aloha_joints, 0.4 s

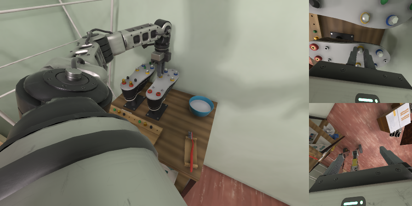R joints -27 136 23 117 -57 63 -140, 379 -270 263, 0 0 -100, 0 -100 0, 110. L joints 65 74 -59 70 -98 93 -71, 427 554 178, 0 0 -100, 91 42 0, 20. Torso joints 473. Base. Head 58 44. Camera 84 69 530, 38 61 -70, 85 -53 0
[1.128, 1.293, -1.038, 1.223, -1.719, 1.628, -1.242, 0.19, -0.478, 2.368, 0.402, 2.048, -1.000, 1.102, -2.449, 1.00, 0.473, 0.000, 0.000, 0.000, 1.010, 0.768]

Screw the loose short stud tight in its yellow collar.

[1.144, 1.291, -1.063, 1.218, -1.712, 1.622, -0.376, 0.19, -0.480, 2.368, 0.401, 2.049, -1.003, 1.098, -2.448, 1.00, 0.474, 0.000, 0.000, 0.000, 1.010, 0.768]
